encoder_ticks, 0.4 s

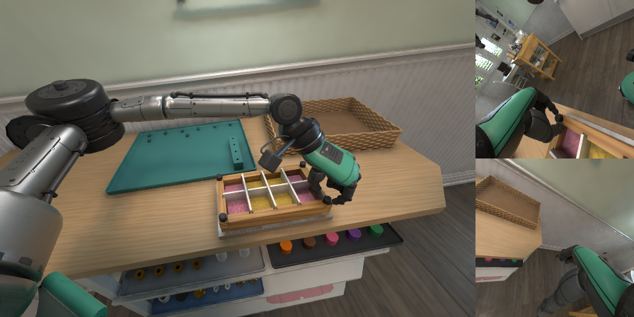R joints 93 78 -35 112 -94 102 -151, 444 -358 293, 0 0 -100, 100 0 0, 96, tips 15 -12 123, 21 106 124, 4 106 125, -13 107 122, -28 104 102. L joints 111 38 -98 107 114 -48 -42, 459 -27 69, 15 -7 -99, 16 99 -5, 8, tips 16 -31 124, 16 -63 126, 7 -45 63, -11 -43 55, -22 -42 51. Torso joints 191. Base. Head 23 29. Camera 168 36 387, 70 35 -63, 39 -92 -8
3103,2938,1646,3319,978,3210,331,96,15,-12,123,21,106,124,4,106,125,-13,107,122,-28,104,102,3308,2483,929,3261,3349,1498,1570,8,16,-31,124,16,-63,126,7,-45,63,-11,-43,55,-22,-42,51,191,0,0,2048,2314,2376

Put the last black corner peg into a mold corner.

3103,2938,1646,3319,978,3210,331,96,15,-12,123,21,106,124,4,106,125,-13,107,122,-28,104,102,3309,2483,930,3261,3350,1497,1570,13,15,-27,124,15,-66,126,6,-45,70,-10,-41,63,-21,-40,57,191,0,0,2048,2316,2376
